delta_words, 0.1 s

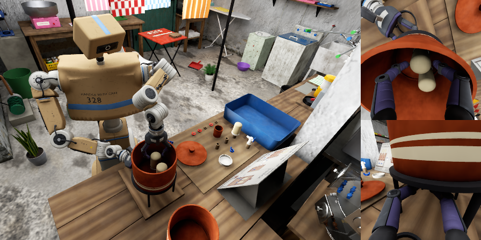R -70 803 555, 90 -4 -43, -43 2 -90, 0, tips 0 -5 144, 0 9 146. L -50 684 545, -1 100 -2, 96 1 28, 52, tips 0 34 146, 0 -34 146. Base. Camera 907, 6 65 76, 100 -9 0

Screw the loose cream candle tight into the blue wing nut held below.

R left 1 tipaway 0t500525483i500464477 L up 1 near 1 tipaway 1 ccw 3 tipright 1 open 1t500500500i500500500 B500500500
